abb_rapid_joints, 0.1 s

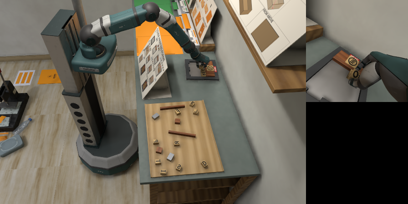R joints -21 67 76 -1 19, 697 271 65, -3 19 -98, 99 11 -1, 15, tips 15 26 124, 15 66 125, 6 45 63. Torso joints 786. Base. Camera 556 -1000 1172, -10 63 -77, 99 16 0
MoveAbsJ [-20.9,66.8,76.2,-0.9,18.5], vmax, fine, tool0;
g_MoveTo 14.7;
Set_thumb [15.3,25.9,124.4];
Set_index [15.4,65.9,125.3];
Set_middle [6.4,45.2,63.2];
Set_torso [785.6];
Set_base [0.0,0.0,0.0];

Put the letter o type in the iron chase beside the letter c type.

MoveAbsJ [-22.9,68.5,74.0,-0.6,18.8], vmax, fine, tool0;
g_MoveTo 0.0;
Set_thumb [16.2,35.6,122.4];
Set_index [16.0,56.4,123.5];
Set_middle [6.4,45.0,63.9];
